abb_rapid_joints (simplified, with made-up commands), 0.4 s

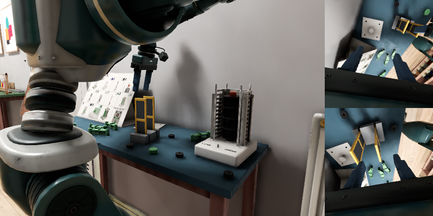R joints 108 1 -105 106 -74 60 -9, 297 112 220, -7 20 -98, -94 -33 0, 62. L joints 134 47 -119 104 -61 88 -18, 429 225 362, 0 0 -100, -93 -38 0, 66. Torso joints 397. Base. Camera -184 -521 285, 67 72 -18, 73 -68 0
T_ROB_R: MoveAbsJ [107.9,0.8,-104.6,106.4,-74.3,59.8,-9.1], v10, fine, tool0;
T_ROB_R: g_MoveTo 62.3;
T_ROB_L: MoveAbsJ [133.7,46.7,-119.3,104.4,-61.4,87.7,-18.2], v10, fine, tool0;
T_ROB_L: g_MoveTo 66.4;
Set_torso [397.5];
Set_base [0.0,0.0,0.0];

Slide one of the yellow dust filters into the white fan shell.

T_ROB_R: MoveAbsJ [107.3,0.6,-105.4,106.4,-75.1,59.1,-8.9], v20, fine, tool0;
T_ROB_R: g_MoveTo 26.8;
Set_base [-0.1,0.2,0.0];
